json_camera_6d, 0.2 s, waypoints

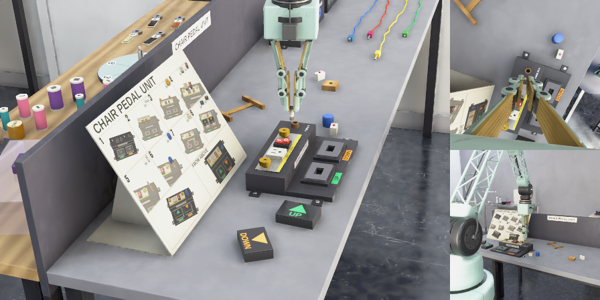R 158 -117 1774, 4 89 45, 99 4 -16, 9. Camera 864, -6 -88 -47
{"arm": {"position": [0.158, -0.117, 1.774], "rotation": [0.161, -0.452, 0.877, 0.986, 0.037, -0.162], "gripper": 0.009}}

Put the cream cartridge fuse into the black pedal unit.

{"arm": {"position": [0.167, -0.116, 1.792], "rotation": [0.098, -0.475, 0.875, 0.994, -0.003, -0.113], "gripper": 0.007}}
